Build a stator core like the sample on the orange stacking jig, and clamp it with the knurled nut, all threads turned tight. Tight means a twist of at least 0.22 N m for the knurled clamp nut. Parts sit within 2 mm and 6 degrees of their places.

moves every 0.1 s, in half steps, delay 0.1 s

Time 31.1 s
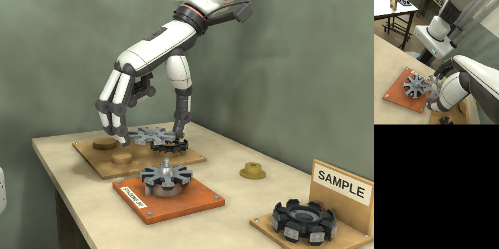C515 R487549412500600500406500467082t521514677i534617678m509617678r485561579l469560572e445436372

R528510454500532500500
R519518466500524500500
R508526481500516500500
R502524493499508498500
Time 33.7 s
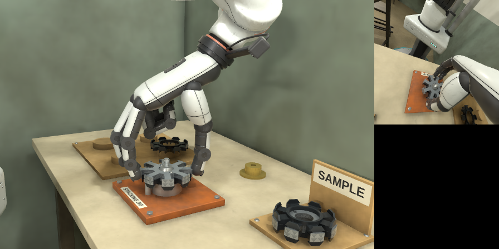C515 R492560404500600500400500490082t521514677i534617678m509617678r485561579l469560572e451439369

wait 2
Rt501510500i499497500m500497500
Rt500503500i500499500m500499500
Rt500499500i500501500m500501500
Rt500499500i500501500m500501500
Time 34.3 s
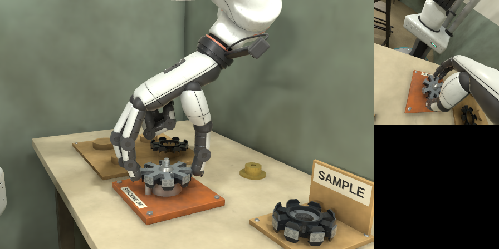C515 R492560404500600500400500490084t521512677i534617678m509617678r485561579l469560572e450438369

R499500498t500499500i500502500m500502500
Rt500499500i500503500m500503500
Rt500495500i500507500m500507500r500499502l500499502
Rt500494500r501496505l500500504
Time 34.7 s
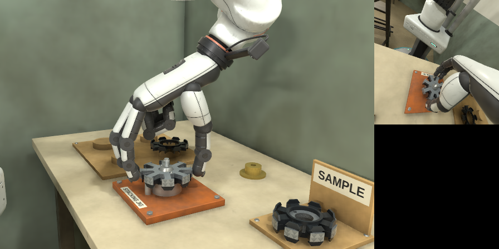C515 R492561404500600500400500490091t521509677i534621678m509622678r486560580l469559573e451439369

Rt500497500r500498508l500498505
Rt501501500r500499505l501497508
R499496498r500500503
R499492498r500500503l501500502
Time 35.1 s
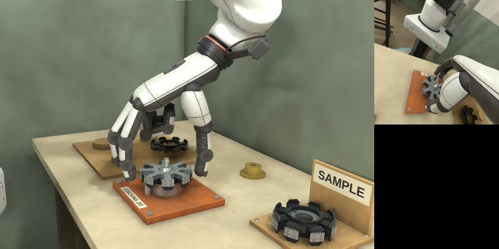C515 R492561404500600500400500490096t521507677i534625678m509625678r486558587l469556581e451439369

R499484498r500500503l501500502
R498466497r500500503l501500502
R498450501500498500500r500500503
R500456517500490500500r500500503l500499502
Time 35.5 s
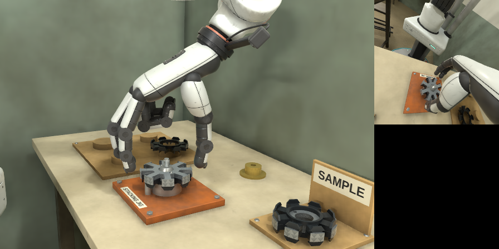C515 R492554404500600500401500490096t522507677i534625678m509625678r486558591l470556583e448437368

R499472536500480500500t500501500i500498500m500498500
R499484548499470498500i499500500m500499500
R499490553499464498500t500506500i499498500m500497500r500500498l501501498
R499492556500462500500t500499500i500501500m500499500r500500501l501500500
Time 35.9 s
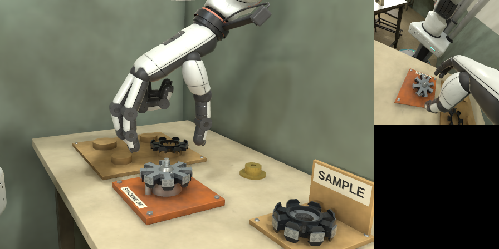C515 R492549414500600500405500469093t522509677i533624678m509623678r486557593l470556584e448439374

R499494553500462500500t500503500i500498500m500497500r500499500l501500499
R501498554500462500500t500499500i501500500m500501500r500500501l500500501
R499500556500464500500m500501500
R499500556500464500500
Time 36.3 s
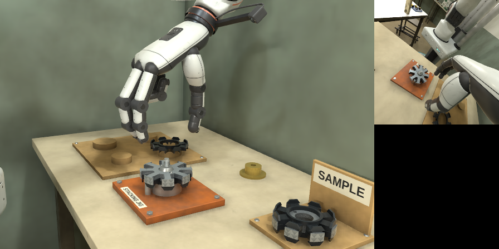C515 R493549425499600500416500446091t522510677i534623678m509622678r486557593l470556584e448443381

R498500554500462500500
R499502553500462497500
R499504553500464497500
R499506556502462499500
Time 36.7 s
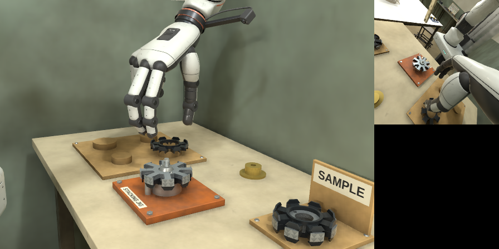C515 R493549439499600500437499422092t522510677i534623678m509623678r486557593l470556585e447450393

R499508556502462499500
R500510550502466499500
R499514543502470499500
R500516533502480499500
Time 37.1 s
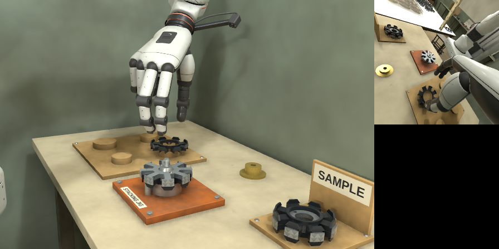C515 R493552450499600500460499408092t522510677i534623678m509623678r486557593l470556585e446457401

R498516521502490499500
R499510508502496499500
hold
R500498497
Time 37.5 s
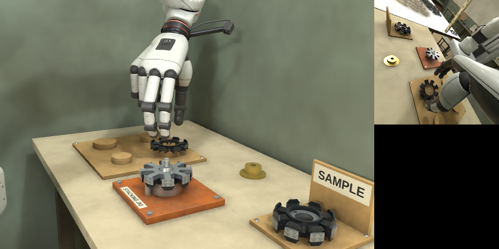C515 R493555453499600500465499406092t522510677i534623678m509623678r486557593l470556585e446459404

hold
hold
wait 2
R498504497
R496510498
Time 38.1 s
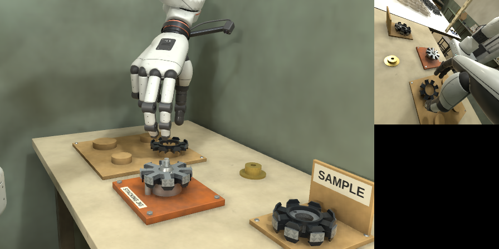C515 R493555453499600500465500406092t522510677i534623678m509623678r486557593l470556585e446459403

R496526498499500498500
R497538500
R499536498
R500522497502500499500t500501500i499498500m500497500
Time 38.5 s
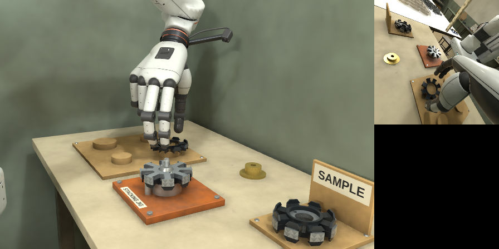C515 R493562453500600499465499406092t522510677i534623678m509623678r486557593l470556585e446462405

R498510497t500507500i499493500m500492500
R499502498t500499500i500501500m500499500
Rt500504500i500499500m500499500r500500499l501500499
Rt499500500i500498500m500498500r500500501l501500500
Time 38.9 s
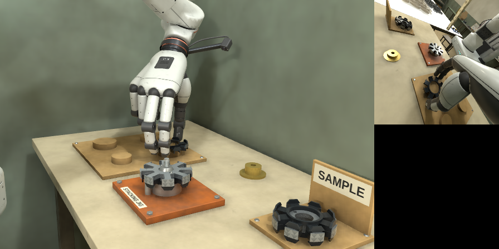C515 R493564453500600500465500406087t522512677i534621678m509619678r486557593l470556585e447462405

Rt500503500i500493500m500495500r500500501
Rt500503500i500496500m500495500
Ri500496500m500496500
Rt500501500i500499500m500499500r500500499
Rt500505500i500498500m500498500r500500497l500500497
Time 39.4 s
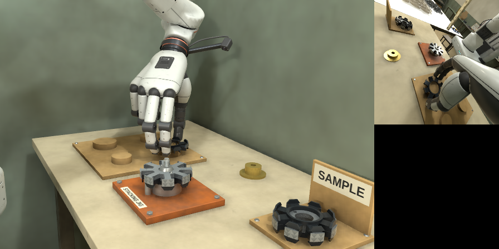C515 R493564453500600500465500406080t521514677i534615678m509615678r486557594l470556585e447462405

Rt500506499m500498499r500500496l500500496
Rt500507499i500497499m500497499r500500496
Ri500496499m500495499r500500496l501501496
R498496497t500507500r500500496
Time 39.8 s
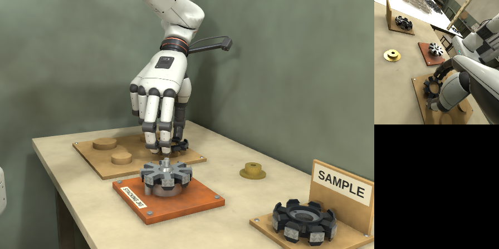C515 R493564453500600500465500406078t521515676i534615678m509615678r486557589l470556581e447462405

R498490497r500501496l501501497
R499474498r499501496l500501497
R500460493500498500500
R498450471500490500500r499501496l500501497
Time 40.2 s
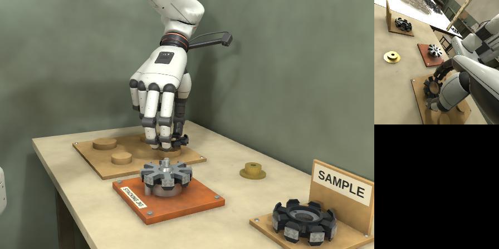C515 R493559453500600500466500406078t521515677i534614678m509614678r486558584l470558576e446460404

R498448444500484500500
R499454416500478500500
R499464398498474501500r500502499l500501499
R498474390498470501500
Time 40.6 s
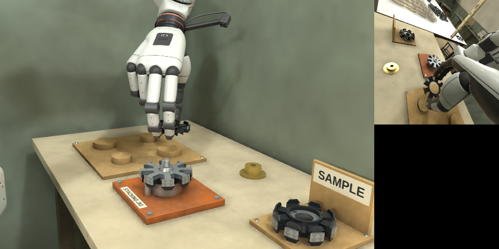C515 R493550437500600502481502402078t521515677i534614678m509614678r486559581l469559574e439444391

R498482390497472500500
R499492391496474501500
R501498397496474501500
R499504411496478501500
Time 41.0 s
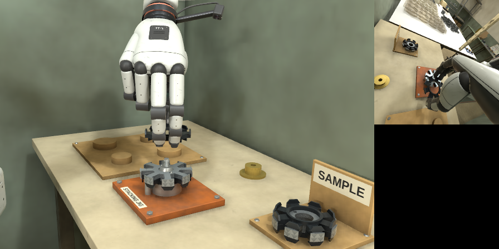C515 R493548416500600502500502400078t521515677i534614678m509614678r486560581l469559573e433434379

R497508435494486499500
R499514458496492498500
R500516477
R500512490
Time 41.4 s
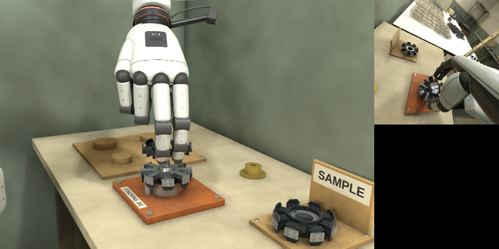C515 R493551404500600501510501401078t521515677i534614678m509614678r486560581l469559573e428429370

hold
R499500498498500501500
hold
hold
